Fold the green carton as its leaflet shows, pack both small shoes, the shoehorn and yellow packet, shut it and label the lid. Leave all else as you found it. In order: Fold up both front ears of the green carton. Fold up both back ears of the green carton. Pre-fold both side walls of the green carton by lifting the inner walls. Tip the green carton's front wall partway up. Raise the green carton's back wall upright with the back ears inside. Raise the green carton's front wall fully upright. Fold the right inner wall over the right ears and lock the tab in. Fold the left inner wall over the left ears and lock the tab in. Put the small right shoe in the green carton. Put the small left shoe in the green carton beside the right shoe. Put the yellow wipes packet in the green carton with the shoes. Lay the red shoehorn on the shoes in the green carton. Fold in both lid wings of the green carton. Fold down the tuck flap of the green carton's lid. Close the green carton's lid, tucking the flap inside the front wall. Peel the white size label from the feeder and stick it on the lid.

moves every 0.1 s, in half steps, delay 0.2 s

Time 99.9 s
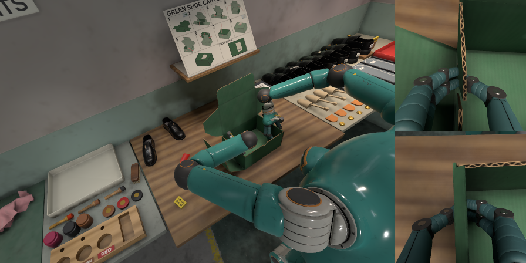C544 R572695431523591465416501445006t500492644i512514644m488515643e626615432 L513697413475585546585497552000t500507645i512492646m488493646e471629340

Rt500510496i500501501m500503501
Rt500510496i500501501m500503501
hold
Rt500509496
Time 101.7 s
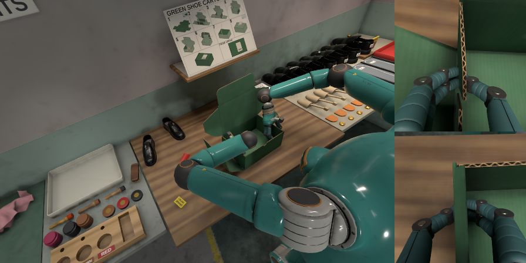C544 R572695431523591465416500446005t500492644i512514644m488515643e626615432 L513697413475585546585497552000t500507645i512492646m488493646e471629340

Rt500510496i500501501
Rt500510496i500501501m500503501
hold
Rt500509496i500501500
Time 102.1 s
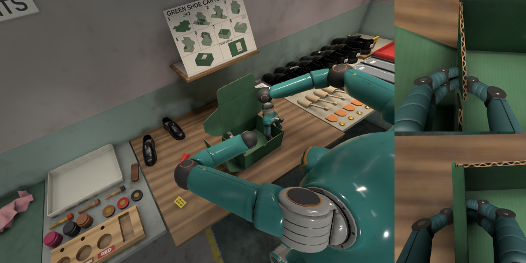C544 R572695431522591465416500446009t500491644i512517645m488518644e626615432 L513697413475585546585497552000t500507645i512492646m488493646e471629340

Rm500501500
Rt500512495i500498499m500499499
Rt500519490i500492497m500493497
Rt500523488i500488496m500489497
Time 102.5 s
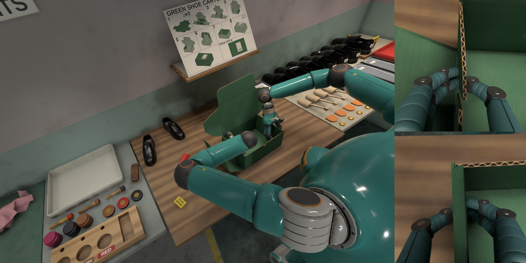C544 R572695430522591465416500446011t500491644i512518645m488519645e626615432 L513697413475585546585497552000t500507645i512492646m488493646e471629340

Rt500523487m500491497
Rt500522488
hold
Ri500493497
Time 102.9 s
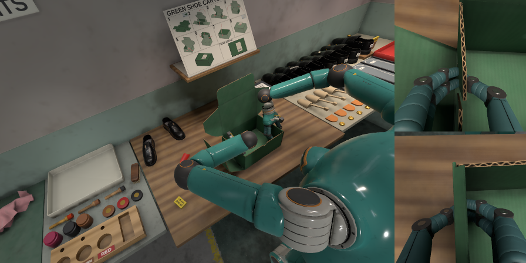C544 R572696431523591465416500446004t500492644i512513643m488513643e626615432 L513697413475585546585497552000t500507645i512492646m488493646e471629340

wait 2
Rt500512495i500497499m500498499
Rt500501500i500499500m500499500
Rt500499500i500502500m500502500
Rt500498499i500503500m500503500
Rt500498499i500505500m500505500
R502530495t500491500i500507501m500508501
Rt500488501i500509502m500509503
